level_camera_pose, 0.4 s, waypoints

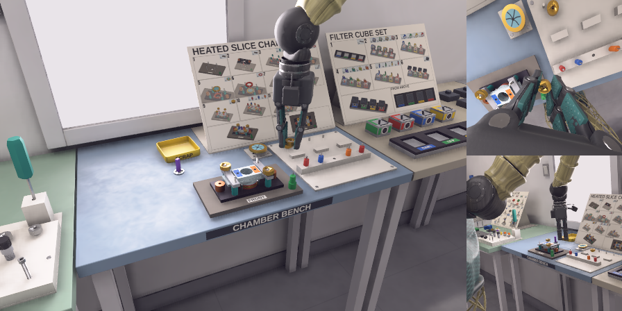R 124 337 697, 1 100 0, 96 -1 -28, 20. Base. Camera 440, -1 48 88, 100 2 0
R531584424501600500596499472020 B500500500

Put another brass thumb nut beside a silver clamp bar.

R516584422501600500593500537000
